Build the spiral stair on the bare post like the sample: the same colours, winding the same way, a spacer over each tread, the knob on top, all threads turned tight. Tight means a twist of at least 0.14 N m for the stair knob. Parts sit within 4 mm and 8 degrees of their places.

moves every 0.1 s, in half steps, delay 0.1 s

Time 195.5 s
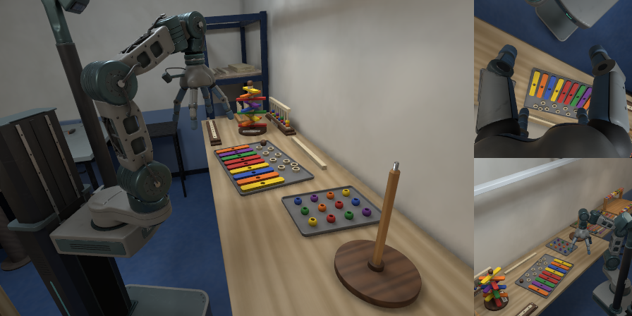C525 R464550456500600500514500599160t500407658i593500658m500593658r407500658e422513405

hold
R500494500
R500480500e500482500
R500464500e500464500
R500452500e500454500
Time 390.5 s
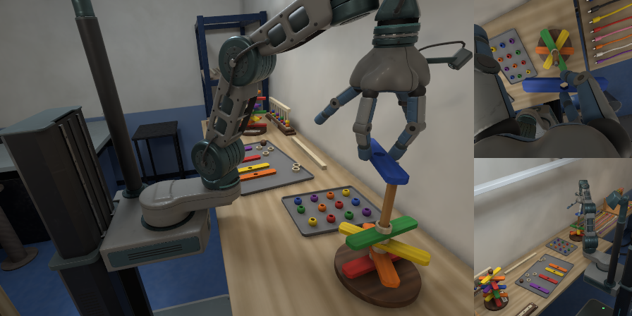C525 R557543359500600501418500443140t500374636i532500664m500532664r374500636e502506397

R502500496
hold
hold
hold
hold
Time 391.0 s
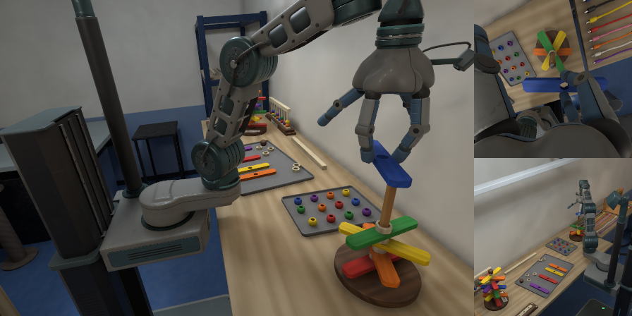C525 R557543358500600500417500445140t500374636i532500664m500532664r374500636e502507396

hold
R513502506
R527504513
R542506520500502500500
R543508521
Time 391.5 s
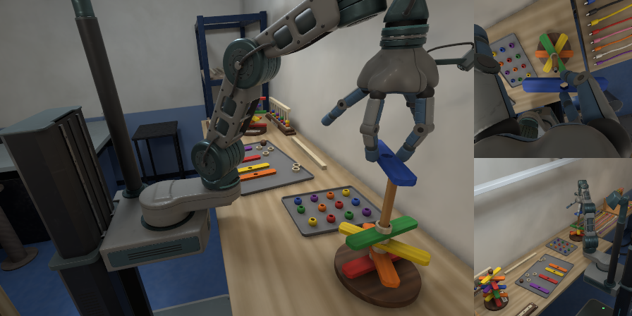C525 R561544360500600500417500445140t500374636i532500664m500532664r374500636e504508396

R533518514500502500500
R517526506
R505528503
R499524502
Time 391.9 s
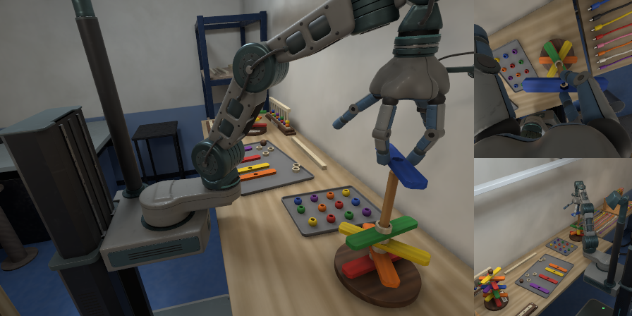C525 R566548362500600500416500446140t500374636i532500664m500532664r374500636e509510395

R499520502
R500516500
R500510500
hold
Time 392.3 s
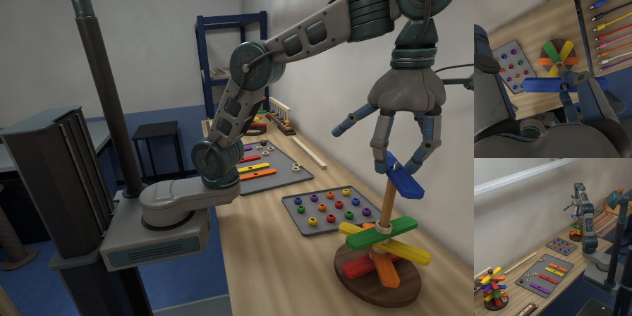C525 R566552363500600500416500446140t500374636i532500664m500532664r374500636e507509397

hold
hold
R500514500
R500532500
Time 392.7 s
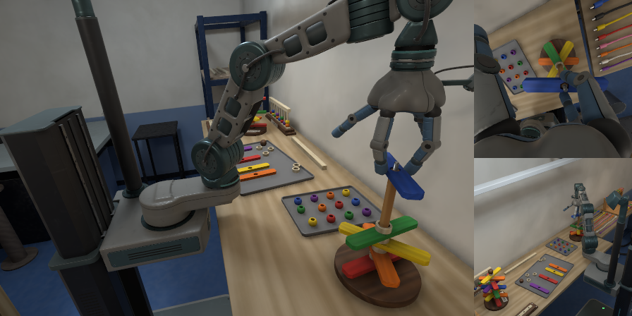C525 R566552363500600500416500446140t500374636i532500664m500532664r374500636e507509397

R500556500
R500574500
R500574500e492496507
R501562503496500500500e493488506
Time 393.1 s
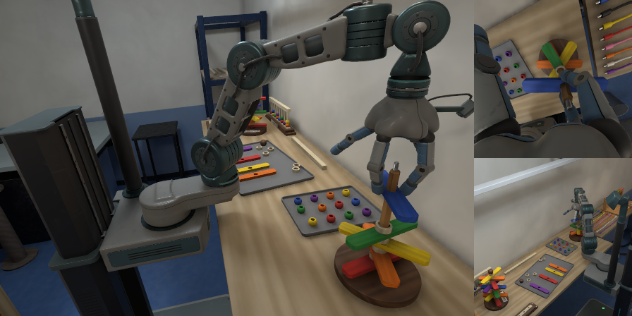C525 R566565363500600500416500446140t500374636i532500664m500532664r374500636e506509400

R501542503488500501500
R500528504480500504500
R501520507475500506500
R500522504472500507500
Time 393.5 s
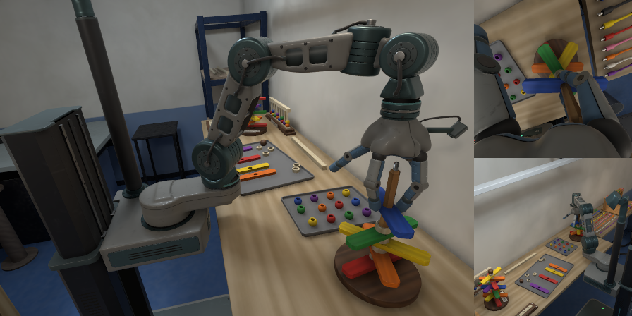C525 R567573363498600491416494446140t500374636i531500664m500533664r374500636e506507402

R500522504472500507500
R501522507473500505500
R499522506478500505500
R501524503482500505500
